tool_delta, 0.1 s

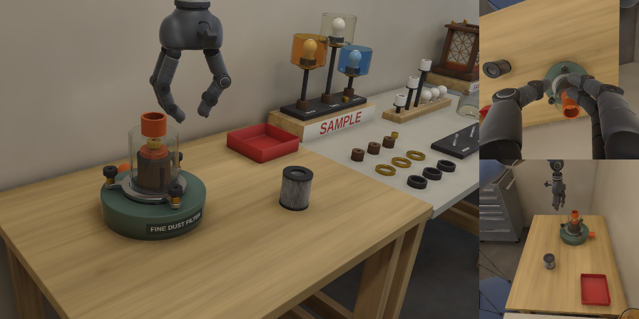R -71 284 811, 1 100 0, -91 1 -41, 28, tips 0 -26 176, 15 25 178, -15 25 178. Camera 1345, 3 43 90, 100 -7 0

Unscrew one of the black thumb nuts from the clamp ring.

R498506527500500508504t500498501i500503501m500503501
